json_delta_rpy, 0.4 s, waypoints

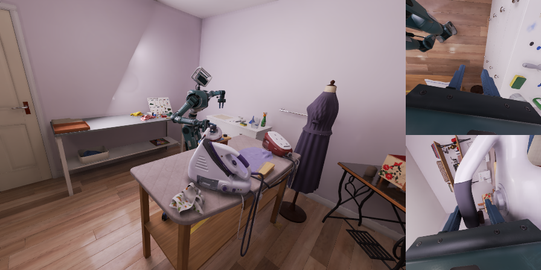R 406 -679 1106, 91 -41 1, 1 0 -100, 52. L 280 328 1118, 1 2 -100, 65 76 3, 38. Base. Camera 668 -2052 1536, -24 91 -34, 96 28 8

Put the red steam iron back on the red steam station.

{"right": {"position": {"x": -1.0, "y": -1.3, "z": -1.3}, "rotation": {"roll": 0.1, "pitch": 0.1, "yaw": -0.1}}, "left": {"position": {"x": 0.0, "y": -0.1, "z": 0.3}}, "base": {"forward": 0.2, "left": -0.2, "turn_left": 0.0}}
